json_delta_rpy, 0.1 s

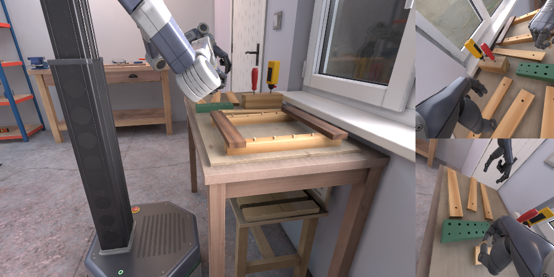R 365 162 863, 4 6 -100, 59 81 7, 0, tips 18 35 106, 19 53 108, 7 45 63, -10 42 56, -22 41 51. L 445 425 938, 0 0 -100, -82 58 0, 61, tips 15 -9 125, 23 -84 126, 6 -84 125, -10 -40 66, -22 -39 59. Base. Camera 195 -821 1065, 13 91 -39, 99 -15 -2

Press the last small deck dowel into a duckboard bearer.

{"right": {"position": {"x": 13.0, "y": -18.0, "z": -0.4}}}
